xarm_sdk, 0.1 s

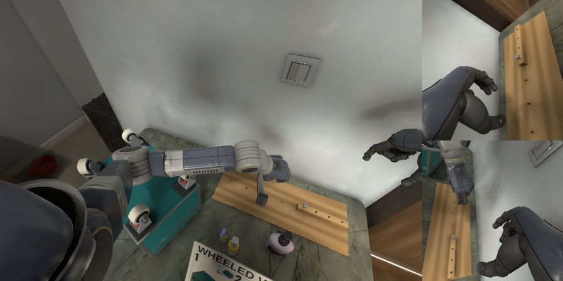R 500 -278 361, 0 0 -100, 55 84 0, 48, tips 15 4 124, 15 90 125, 6 44 74, -10 40 66, -21 39 59. L 500 -43 170, 29 11 -95, -41 91 -2, 45, tips 15 -17 124, 23 -76 125, 6 -77 125, -10 -40 66, -21 -39 60. Base. Camera 108 27 739, 63 24 -74, 36 -93 0
right.set_servo_cartesian([499.7, -277.6, 361.0, 179.8, 0.1, 146.6])
right.set_gripper_position(427)
right.move_thumb(15.3, 3.6, 124.3)
right.move_index(15.1, 90.0, 125.3)
right.move_middle(6.1, 43.7, 74.4)
right.move_ring(-10.2, 39.8, 65.9)
right.move_little(-21.4, 39.3, 59.5)
left.set_servo_cartesian([500.2, -42.5, 170.1, -178.6, 17.8, -155.1])
left.set_gripper_position(401)
left.move_thumb(15.1, -16.5, 124.2)
left.move_index(23.3, -76.5, 125.1)
left.move_middle(6.2, -77.1, 125.3)
left.move_ring(-10.1, -40.1, 66.3)
left.move_little(-21.2, -39.1, 59.9)
base.move(0.0, 0.0, 0.0)

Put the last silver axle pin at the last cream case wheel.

right.set_servo_cartesian([499.6, -277.5, 360.8, 179.7, 0.1, 146.6])
right.set_gripper_position(426)
right.move_thumb(15.3, 3.7, 124.3)
right.move_index(15.1, 90.1, 125.3)
right.move_middle(6.1, 43.7, 74.5)
right.move_ring(-10.3, 39.9, 66.6)
right.move_little(-21.0, 39.3, 59.5)
left.set_servo_cartesian([509.2, -100.8, 149.3, -179.2, 17.3, -149.3])
left.set_gripper_position(402)
left.move_thumb(15.2, -16.4, 123.9)
left.move_index(23.3, -76.6, 125.1)
left.move_middle(6.3, -77.3, 124.8)
left.move_ring(-10.5, -40.2, 65.7)
left.move_little(-20.8, -39.8, 59.4)
base.move(-0.1, 0.0, 0.0)
